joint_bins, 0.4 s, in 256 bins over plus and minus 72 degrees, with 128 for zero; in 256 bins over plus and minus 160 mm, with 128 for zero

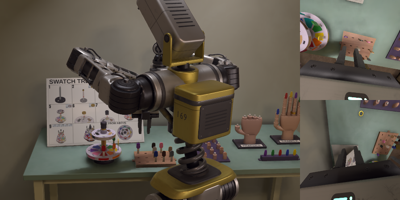R joints 81 46 -70 87 -98 103 141, 500 -260 232, 0 0 -100, -98 20 0, 24. L joints 102 3 -113 110 84 -63 78, 332 -59 136, 14 -9 -99, -50 -87 0, 24. Torso joints 434. Base. Camera -931 851 774, 76 -57 -31, -59 -81 3

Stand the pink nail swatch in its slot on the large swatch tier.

128 128 128 128 128 128 128 55 116 101 124 101 125 129 132 55 129 128 128 128
